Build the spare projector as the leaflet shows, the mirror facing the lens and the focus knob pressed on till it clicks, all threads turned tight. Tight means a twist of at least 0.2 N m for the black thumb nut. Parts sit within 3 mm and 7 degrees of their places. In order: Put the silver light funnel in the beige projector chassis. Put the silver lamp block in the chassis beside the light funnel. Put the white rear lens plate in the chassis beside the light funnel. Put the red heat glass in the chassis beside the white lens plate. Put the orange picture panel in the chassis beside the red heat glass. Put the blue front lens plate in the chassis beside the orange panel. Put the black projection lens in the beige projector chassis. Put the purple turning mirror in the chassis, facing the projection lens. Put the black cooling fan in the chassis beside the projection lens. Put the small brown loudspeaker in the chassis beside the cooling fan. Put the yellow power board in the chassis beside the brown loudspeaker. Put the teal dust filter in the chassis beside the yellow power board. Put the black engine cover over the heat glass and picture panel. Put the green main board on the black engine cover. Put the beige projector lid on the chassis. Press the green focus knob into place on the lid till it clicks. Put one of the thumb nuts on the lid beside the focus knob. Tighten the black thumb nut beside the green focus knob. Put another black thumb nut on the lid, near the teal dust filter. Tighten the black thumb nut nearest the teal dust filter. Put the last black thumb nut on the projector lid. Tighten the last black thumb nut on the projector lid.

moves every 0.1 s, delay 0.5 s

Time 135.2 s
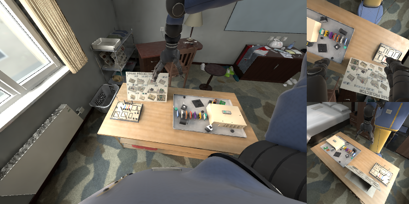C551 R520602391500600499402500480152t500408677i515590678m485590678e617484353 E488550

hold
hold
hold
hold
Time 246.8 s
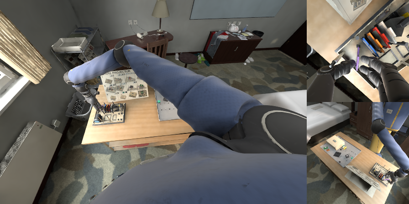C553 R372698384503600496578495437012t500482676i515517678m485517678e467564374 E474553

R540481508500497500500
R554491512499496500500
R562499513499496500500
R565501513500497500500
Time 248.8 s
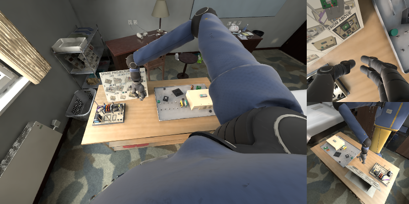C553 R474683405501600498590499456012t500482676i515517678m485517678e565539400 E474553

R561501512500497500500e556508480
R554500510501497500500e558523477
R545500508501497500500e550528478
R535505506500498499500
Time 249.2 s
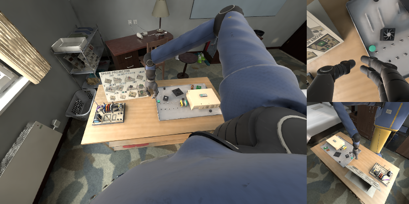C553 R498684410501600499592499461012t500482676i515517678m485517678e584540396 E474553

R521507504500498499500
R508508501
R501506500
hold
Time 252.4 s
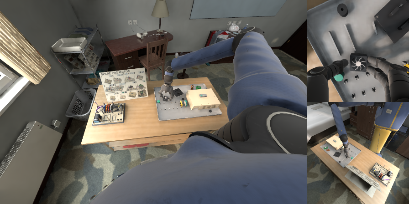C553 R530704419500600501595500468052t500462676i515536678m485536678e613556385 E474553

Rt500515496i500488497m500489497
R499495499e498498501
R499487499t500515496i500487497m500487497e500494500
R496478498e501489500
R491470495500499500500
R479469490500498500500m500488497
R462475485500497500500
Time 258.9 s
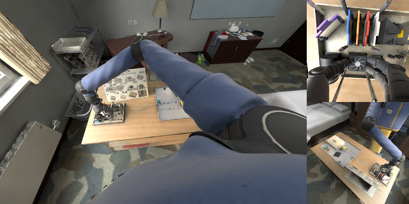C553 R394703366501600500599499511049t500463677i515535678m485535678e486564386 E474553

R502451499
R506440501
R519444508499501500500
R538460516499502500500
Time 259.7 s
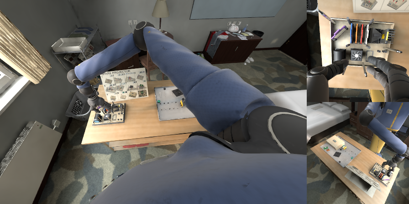C553 R398676367501600500599499511052t500462677i515537678m485536678e494547390 E474553

R562504526500503499500
R562503526500503500500e563500508
R563504526500504500500e563497505
R563504527500504499500
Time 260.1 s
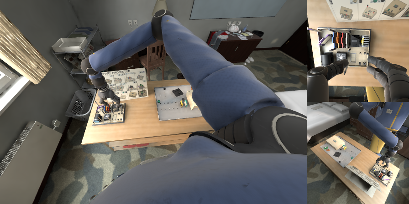C553 R421673377501600500600499506052t500462677i515537678m485536678e517543398 E474553

R562504526500504499500
R562504526500504499500
R562504526500504500500e560501493
R562504526500503500500e559499491
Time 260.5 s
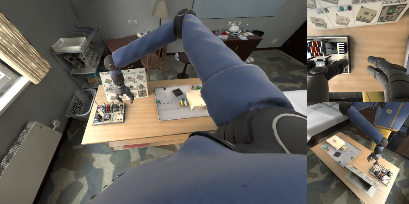C553 R444674387500600500600500502052t500462677i515537678m485536678e537543401 E474553

R562503526500503500500
R563503527500504499500
R563506526500504499500
R562503527501504500500e552502482
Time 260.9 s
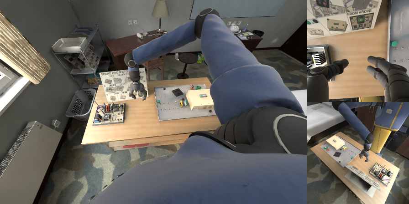C553 R470677398501600500600499496052t500462677i515537678m485536678e563542400 E474553

R562503527501503500500e549501481
R562503526500503499500e545502481
R562502526500504499500e541502481
R562504526500504499500e540503480
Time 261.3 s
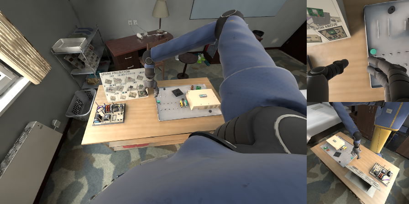C553 R496680410501600499600499491052t500462677i515537678m485536678e587543396 E474553

R562504526501504500500e542513477
R562504526501504500500e539517477
R563504526501504499500
R562503527501503499500
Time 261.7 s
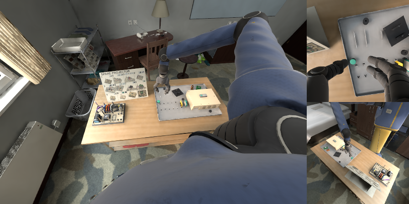C553 R522681421500600500599500486052t500462677i515537678m485536678e608542387 E474553

R562503526501503500500
R562503526501504500500
R562503526501504499500e514503489
R561503526500504499500e509502494
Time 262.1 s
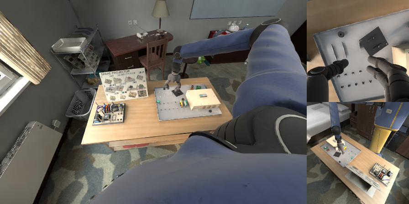C553 R548683432500600500598500480052t500462677i515537678m485536678e625547378 E474553

R558502525500503500500e506504495
R553503522501503500500e504505496
R545502518501503499500e501505500
R536500515e497503503
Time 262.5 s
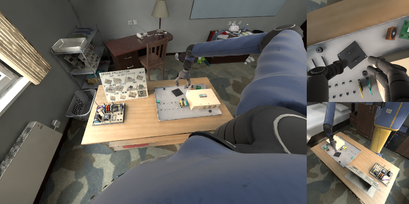C553 R578686445500600500597500475052t500462677i515537678m485536678e637549369 E474553

R525500510501502499500
R516498507
R508499502
R502499500
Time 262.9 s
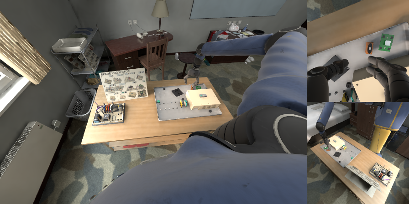C553 R600688455499600500596500470052t500462677i515537678m485536678e639550366 E474553

R500498499
hold
hold
hold
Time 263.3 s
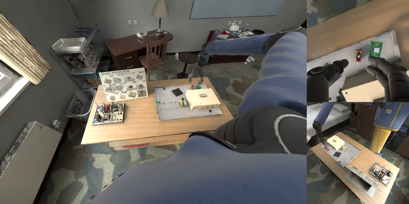C553 R608688459500600500595500469052t500462677i515537678m485536678e640550366 E474553

R499504498t500505500i500495500m500495500
R499511499500499500500
R500518499t500505500i500495500m500495500
R500522499500499500500t500505500i500495500m500495500
R500523498t500502500i500498500m500499500
R499520498t500507499i500494499m500495499
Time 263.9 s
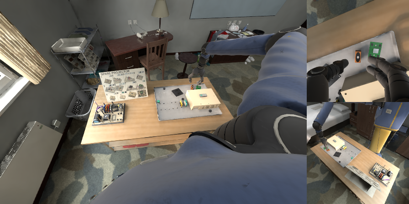C553 R608688459500600500595500469052t500462677i515537678m485536678e640550366 E474553

R500514499t500502500i500498500m500499500
R500509498t500507498i500494499m500494499
Rt500499500i500500501m500500501
Ri500501500
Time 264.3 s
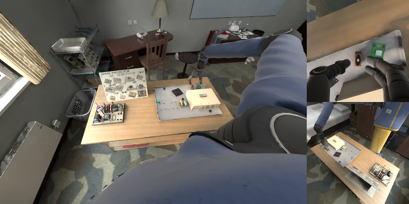C553 R608697459500600500595500470040t500468677i515531678m485530678e637553368 E474553

R499498499t500497501
Rm500501500
hold
hold
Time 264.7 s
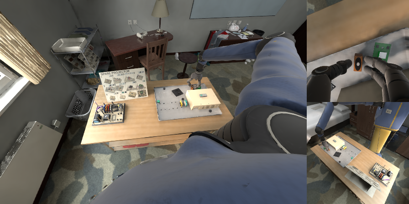C553 R608703459500600500595500470031t500473676i515526678m485527677e635556370 E474553

Rt500504500i500495500m500495500
hold
Rt500504500m500495500
Rt500504500i500495500m500495500
Rt500504500i500496500m500495500
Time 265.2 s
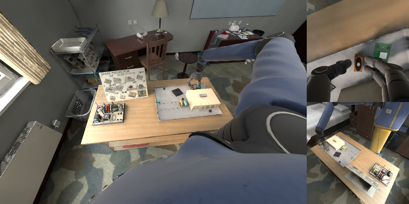C553 R608703459500600500595500470035t500471676i515528678m485528678e635556370 E474553

Rt500504500i500495500m500495500
Rt500499500i500499500m500498500
Rt500504498i500497498m500496498
Rt500510496i500493497m500492497
Rt500515495i500490497m500489496
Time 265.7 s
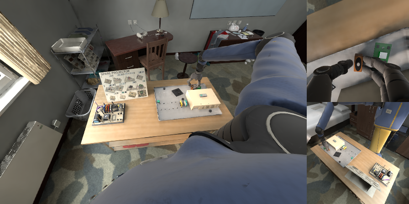C553 R608703459500600500595500470024t500476676i515522678m485522678e635556370 E474553

R500494498t500514495
R500487498i500490497
R499476498
R497463498
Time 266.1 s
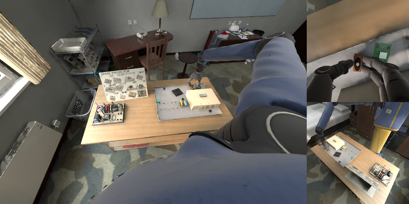C553 R608703459500600500595500470022t500476676i515521678m485520678e635556370 E474553

R487461493500499500500e505486497
R471470485500498500500e502487499
R455481479499497500500
R445488474499497500500
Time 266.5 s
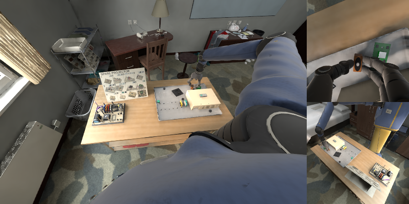C553 R609701458500600500595500470019t500479676i515520678m485520678e636555369 E474553

R440491472499497500500
R438493469499497500500
R438493469499496500500e485498513
R438492470500496501500e482496514
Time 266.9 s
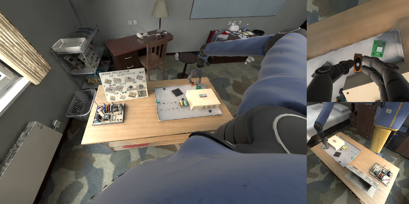C553 R603689456500600501596500471019t500479676i515520678m485520678e640550366 E474553

R438492470500496501500e479496516
R439492469499497501500
R438493470499496500500
R439494470499496500500
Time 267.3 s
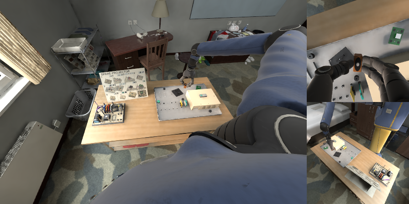C553 R579685445501600500597500476019t500479676i515520678m485520678e638549368 E474553

R438492470499496501500
R439492470500497501500e466496520
R438492469500497500500e461494522
R438492470500497500500e457497522
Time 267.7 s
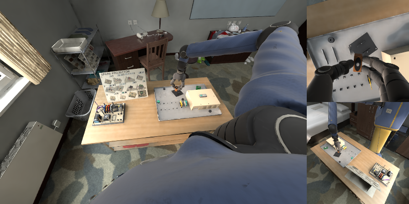C553 R554683433500600501598500481019t500479676i515520678m485520678e630547374 E474553

R438492470499496500500e456499521
R439493470499496500500e453501520
R439492470499496501500e452501517
R439492469500497501500e450501516
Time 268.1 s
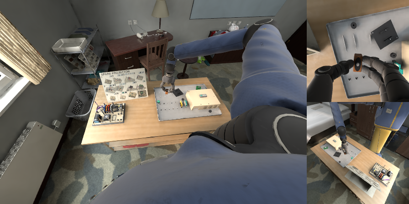C553 R525679420500600500599500487019t500479676i515520678m485520678e613545385 E474553

R439494469500497500500e447504515
R438490470500496500500e444501513
R438494469499496500500e441503511
R439492470500496501500e443500508
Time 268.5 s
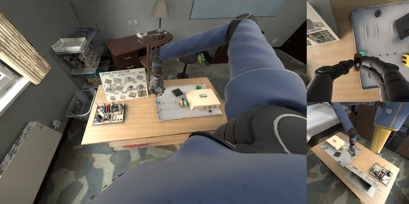C553 R500678408501600500600499492019t500479676i515520678m485520678e593545394 E474553

R438491471500497501500e442498506
R440494469500497500500
R439492469500496500500
R438493470500496501500
